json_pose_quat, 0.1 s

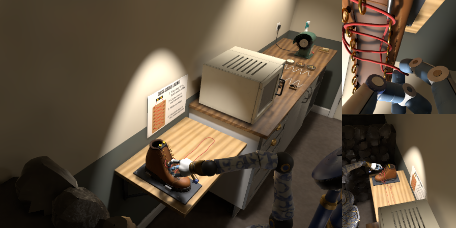R 633 90 963, 85 -14 -51, 32 90 28, 15, tips 0 27 99, 8 4 147, -8 4 147. Base. Camera 121 1125 2038, 38 -75 -54, -87 -48 5
{"arm": {"position": [0.633, 0.090, 0.963], "rotation": [0.491, 0.214, 0.843, 0.042], "gripper": 0.015, "thumb": [0.000, 0.027, 0.099], "index": [0.008, 0.004, 0.147], "middle": [-0.008, 0.004, 0.147]}, "base": [0.000, 0.000, 0.000]}

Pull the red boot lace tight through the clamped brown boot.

{"arm": {"position": [0.638, 0.106, 0.965], "rotation": [0.484, 0.311, 0.813, 0.092], "gripper": 0.013, "index": [0.007, 0.004, 0.147], "middle": [-0.007, 0.004, 0.147]}}
